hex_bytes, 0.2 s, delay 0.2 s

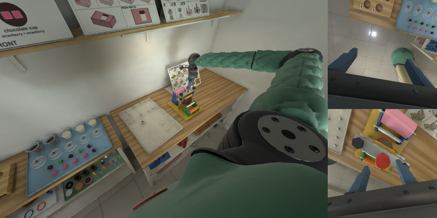R 214 562 796, 0 100 0, 17 0 98, 60. L -848 236 -19, 0 100 0, 79 0 61, 110. Base. Head -38 47. Camera 830, 0 73 68, 100 0 0

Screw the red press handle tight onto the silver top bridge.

6057A272E80080080073C7F67FF7FC800800800000800800800800800
